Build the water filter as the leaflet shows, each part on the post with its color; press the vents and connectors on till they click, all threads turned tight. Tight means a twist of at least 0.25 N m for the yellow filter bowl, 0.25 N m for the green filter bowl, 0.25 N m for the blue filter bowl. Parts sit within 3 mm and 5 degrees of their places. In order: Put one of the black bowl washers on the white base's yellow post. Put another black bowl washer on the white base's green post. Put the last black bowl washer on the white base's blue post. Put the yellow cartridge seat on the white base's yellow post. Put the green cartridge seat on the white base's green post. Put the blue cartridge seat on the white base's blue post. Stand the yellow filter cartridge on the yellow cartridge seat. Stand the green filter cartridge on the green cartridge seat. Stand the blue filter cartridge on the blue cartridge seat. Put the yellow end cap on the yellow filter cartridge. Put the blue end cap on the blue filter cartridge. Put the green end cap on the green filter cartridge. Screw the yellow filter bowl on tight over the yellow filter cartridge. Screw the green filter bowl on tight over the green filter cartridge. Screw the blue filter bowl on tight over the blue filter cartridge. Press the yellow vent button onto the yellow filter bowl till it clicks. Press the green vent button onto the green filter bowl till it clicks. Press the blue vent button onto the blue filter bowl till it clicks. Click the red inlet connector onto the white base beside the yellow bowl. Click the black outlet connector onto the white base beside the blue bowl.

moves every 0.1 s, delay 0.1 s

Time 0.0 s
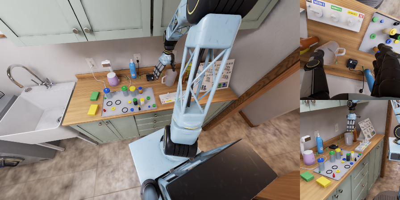C554 R532641426500600500409500458152t500408676i530590678m500590678r470590678e539509329

hold
R498498499t500503500i500497500m500497500r500497500
R496494497t500507500i500493500m500493500r500493500
R488497490500501500500t500510500i500490500m500490500r500490500
R478504483500503500500t500510499i500490499m500490499r500490499
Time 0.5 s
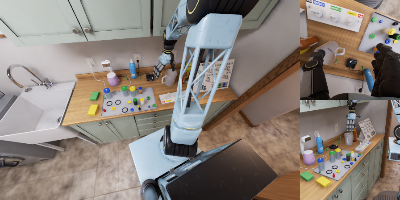C554 R531639425500600500409500458149t500413677i530585679m500585679r470585679e538509328

R472511479500505500500t500509499i500490499m500490499r500490499
R470514478500505500500t500508500i500490500m500490500r500490500
R470515477500506500500t500507500i500490500m500490500r500490500
R469515477500506500500t500507500i500489500m500489500r500489500
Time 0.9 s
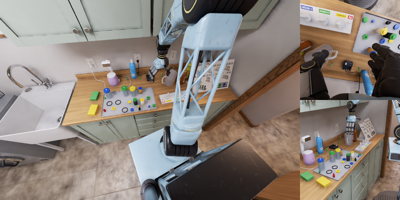C554 R519644416500600500406500465125t500423676i530572678m500572678r470572678e535507324

R469516477500506500500t500507500i500489500m500488500r500488500
R469516477500507501500t500507499i500488500m500488500r500488500
R470516478500507501500t500508499i500488500m500489500r500489500
R470516478499507500500t500509500i500488500m500489500r500489500
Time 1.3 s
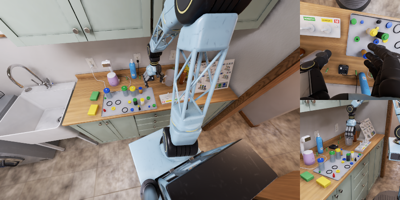C554 R506651405500600500403500475103t500431676i530558678m500558678r470558678e530507322

R469517477499507500500t500509500i500489500m500489500r500489500
R469517478500508501500t500510500i500489500m500488500r500488500
R470517477500508501500t500511500i500488500m500488500r500488500
R470516478500508500500t500511500i500488500m500488500r500488500
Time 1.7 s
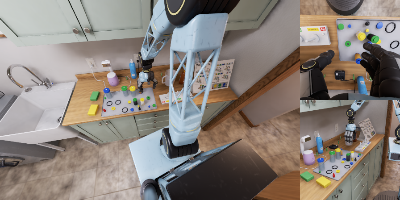C554 R492659396500600500401500487080t500441676i530544678m500544678r470544678e525507322

R469516479500508500500t500510500i500490500m500495500r500495500
R468516479500507501500t500510500i500495500m500495500r500495500
R469516479500507501500t500511500i500497500m500496500r500496500
R468516480500508501500t500512500
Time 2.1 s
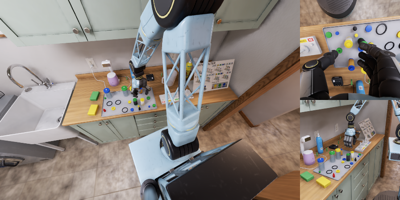C554 R479666386500600500400500498060t500453676i530534678m500536678r470536678e519508323

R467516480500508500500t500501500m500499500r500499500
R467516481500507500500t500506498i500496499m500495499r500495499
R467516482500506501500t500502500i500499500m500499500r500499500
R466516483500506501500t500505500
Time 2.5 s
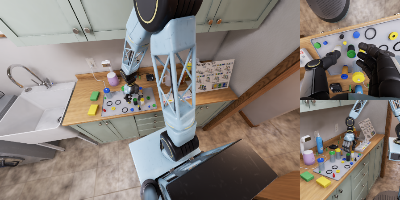C554 R464673377501600500401501510048t500460675i530532678m500532678r470532678e510511326

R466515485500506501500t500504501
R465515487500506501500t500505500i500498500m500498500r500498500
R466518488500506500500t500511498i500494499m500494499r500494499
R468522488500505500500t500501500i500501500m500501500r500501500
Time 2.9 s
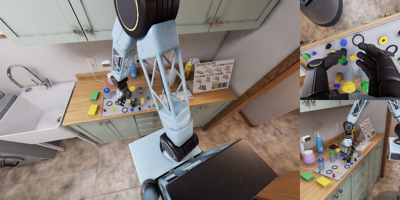C554 R449680371500600500402500519043t500465676i530531678m500531678r470531678e499515328

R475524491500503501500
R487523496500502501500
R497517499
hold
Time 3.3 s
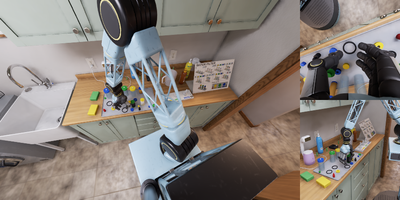C554 R441691368500600500403500524043t500466676i530532678m500532678r470532678e487521332

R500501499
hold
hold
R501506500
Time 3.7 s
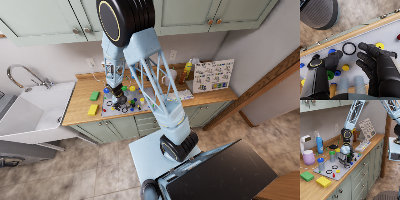C554 R440692368500600500403500524043t500466676i530532678m500532678r470532678e486522333

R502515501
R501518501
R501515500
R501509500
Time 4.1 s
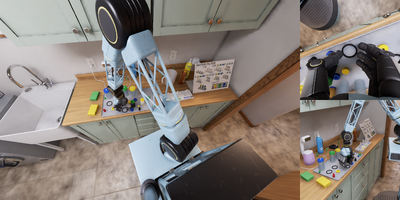C554 R441697368500600500403500524043t500466676i530532678m500532678r470532678e483525335

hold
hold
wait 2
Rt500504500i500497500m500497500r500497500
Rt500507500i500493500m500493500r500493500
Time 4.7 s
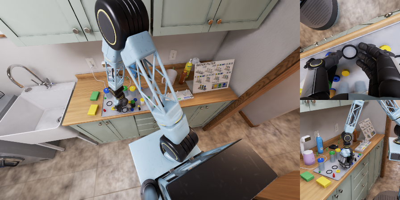C554 R441699368500600500403500524043t500466676i530532678m500532678r470532678e481526337

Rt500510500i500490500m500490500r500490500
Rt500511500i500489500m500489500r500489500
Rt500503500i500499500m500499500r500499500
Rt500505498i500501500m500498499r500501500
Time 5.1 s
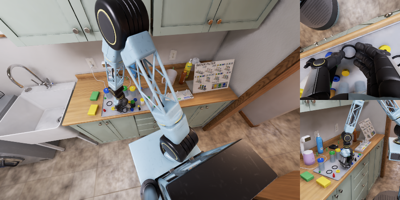C554 R441699368500600500403500524029t500474676i530522678m500526679r470522678e481526337

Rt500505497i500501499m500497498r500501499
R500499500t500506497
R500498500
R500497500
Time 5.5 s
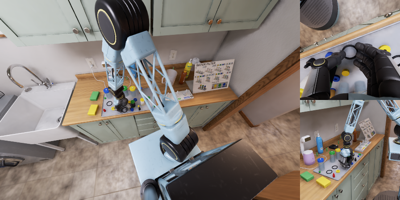C554 R441699368500600500403500524030t500476675i530523677m500528679r470523677e482526336

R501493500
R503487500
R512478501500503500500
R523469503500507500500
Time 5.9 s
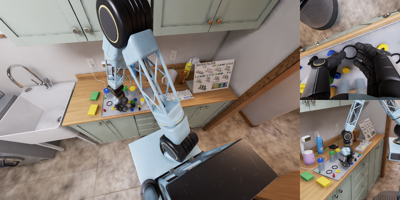C554 R442694368500600500403500524030t500476675i530523677m500529679r470523677e484524335

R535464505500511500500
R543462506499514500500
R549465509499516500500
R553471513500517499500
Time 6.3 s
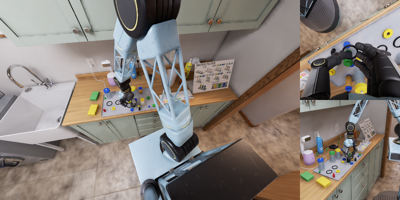C554 R458679370499600500409499541030t500476675i530523677m500529679r470523677e499514326

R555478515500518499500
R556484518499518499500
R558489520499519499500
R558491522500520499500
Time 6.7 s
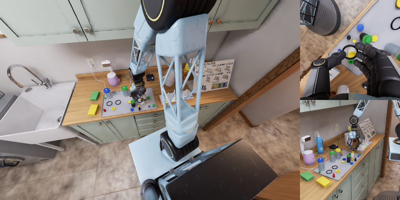C554 R482670378499600500424500564030t500476675i530523677m500529679r470523677e514507319

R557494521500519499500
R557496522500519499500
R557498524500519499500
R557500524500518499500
